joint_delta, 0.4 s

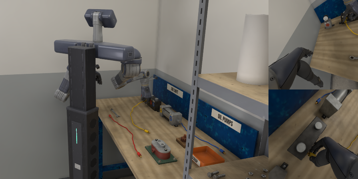R joints -46 61 69 56 -60 -87 122, 587 -52 52, 38 41 -83, -45 -70 -55, 9, tips 12 34 124, 23 56 125, 5 59 125, -10 43 56, -22 42 51. L joints 92 29 -72 136 35 -101 9, 357 281 183, 0 0 -100, -100 0 0, 96, tips 15 12 123, 21 -106 124, 4 -106 125, -13 -107 122, -28 -104 102. Torso joints 655. Base. Camera -1256 -1029 745, 83 49 -28, 52 -86 3

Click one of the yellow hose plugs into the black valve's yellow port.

R514505498485498502504491t509550469i494472485m499476486r500500500l500500500 L497501500499498500502500 B500500500
